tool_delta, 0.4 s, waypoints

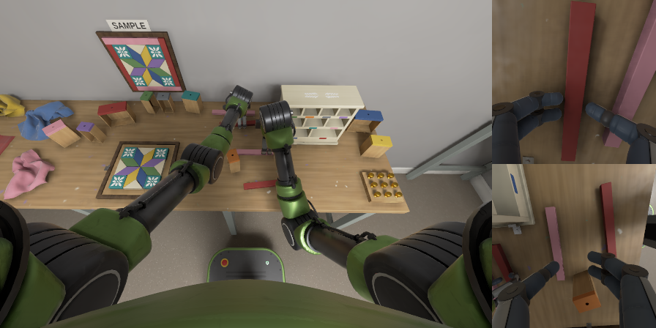R 78 600 433, -1 100 0, 0 0 -100, 41, tips 0 -30 146, 12 28 146, -12 28 146. L -22 734 667, 0 100 0, -6 0 100, 30, tips 0 24 130, 12 -23 130, -12 -23 130. Base. Head 0 60. Camera 747, 0 87 50, 100 0 0

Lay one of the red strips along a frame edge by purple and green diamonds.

R500500500t500499500i500502500m500502500 L500500502500500500499t500500499i500500499m500501499 B500500500 E501500
